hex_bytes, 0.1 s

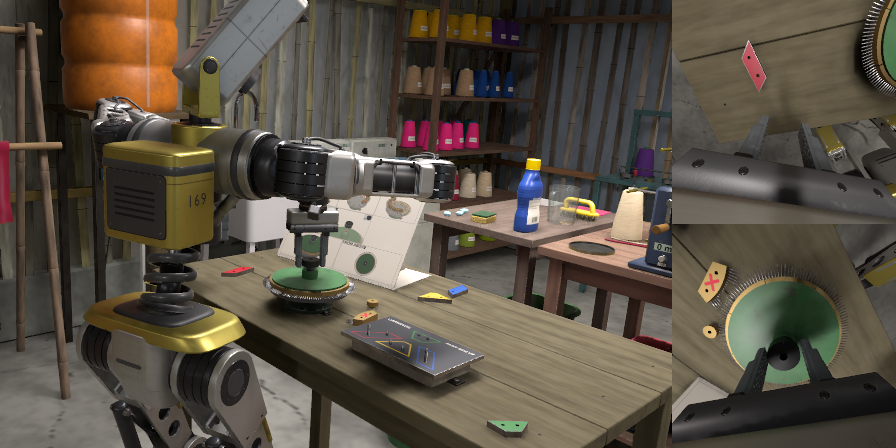R -35 425 1448, 0 100 0, -96 0 -28, 46. L -259 402 1576, 0 100 0, 31 0 -95, 42. Base. Camera 534, 1 22 97, 100 -6 0

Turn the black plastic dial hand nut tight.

800800800800800800AD48008008008008008009EA800800800
